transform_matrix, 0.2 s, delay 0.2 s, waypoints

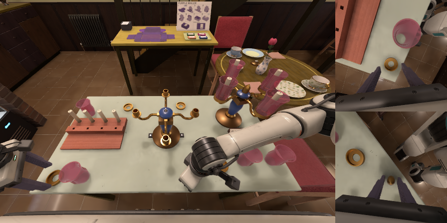R 254 -95 13, 0 0 -100, -71 71 0, 45. L 255 454 51, 0 0 -100, -87 -50 0, 75. Base. Head 0 50. Camera 147 0 551, 64 0 -77, 0 -100 0
right matrix: -0.706 -0.708 -0.001 0.254 -0.708 0.706 -0.002 -0.095 0.002 -0.001 -1.000 0.013; gripper: 0.045
left matrix: 0.500 -0.866 0.000 0.255 -0.866 -0.500 0.000 0.454 0.000 0.000 -1.000 0.051; gripper: 0.075
base: 0.000 0.000 0.000
head: 0.000 0.872

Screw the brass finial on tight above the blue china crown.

right matrix: -0.710 -0.705 -0.004 0.254 -0.705 0.710 -0.005 -0.095 0.006 0.000 -1.000 0.014; gripper: 0.018
left matrix: 0.500 -0.866 0.004 0.255 -0.866 -0.500 0.004 0.454 -0.002 -0.005 -1.000 0.051
